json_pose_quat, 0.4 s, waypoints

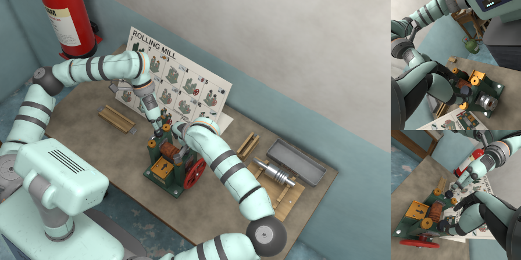R 463 -47 244, -1 0 -100, 37 93 0, 24, tips 12 14 104, 13 65 105, 5 37 62. L 462 57 246, 0 0 -100, 37 93 0, 24, tips 12 -14 105, 13 -65 105, 5 -37 62. Base. Camera 16 -444 1335, 40 31 -86, 60 -80 -1
{"right": {"position": [0.463, -0.047, 0.244], "rotation": [0.003, -0.188, -0.982, 0.001], "gripper": 0.024, "thumb": [0.012, 0.014, 0.104], "index": [0.013, 0.065, 0.105], "middle": [0.005, 0.037, 0.062]}, "left": {"position": [0.462, 0.057, 0.246], "rotation": [0.000, 0.187, 0.982, -0.002], "gripper": 0.024, "thumb": [0.012, -0.014, 0.105], "index": [0.013, -0.065, 0.105], "middle": [0.005, -0.037, 0.062]}, "base": [0.000, 0.000, 0.000]}

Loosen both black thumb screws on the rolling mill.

{"right": {"position": [0.465, -0.053, 0.230], "rotation": [0.005, -0.190, -0.982, 0.000], "gripper": 0.021, "thumb": [0.013, 0.018, 0.104], "index": [0.013, 0.061, 0.105]}, "left": {"position": [0.465, 0.052, 0.234], "index": [0.013, -0.064, 0.105]}}
